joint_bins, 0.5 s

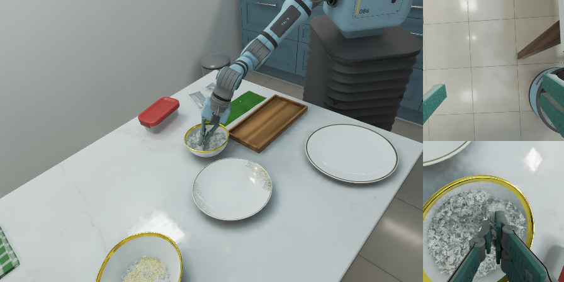R joints 34 49 63 17 -89 163, 406 -637 811, 9 -45 -89, -12 -89 44, 3. L joints 50 9 74 21 -111 136, 543 220 851, 22 -21 -95, -74 -67 -2, 120. Torso joints 258. Camera 1148 -535 1445, -75 -8 -65, 0 99 -12

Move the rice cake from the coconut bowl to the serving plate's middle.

120 132 148 124 122 128 14 128 128 128 128 128 128 255 128
